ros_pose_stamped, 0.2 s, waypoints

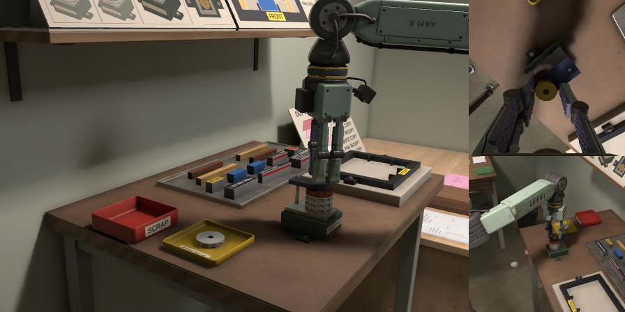R 620 -150 114, 0 0 -100, 80 -60 0, 36. Camera 260 530 348, 60 -75 -27, -78 -63 1
pose: {position: {x: 0.6202, y: -0.1503, z: 0.1142}, orientation: {x: 0.895, y: 0.445, z: 0.001, w: 0.000}}
gripper: {position: 0.0356}

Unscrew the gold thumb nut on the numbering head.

pose: {position: {x: 0.6201, y: -0.1500, z: 0.1142}, orientation: {x: 0.896, y: 0.445, z: 0.001, w: 0.001}}
gripper: {position: 0.0000}
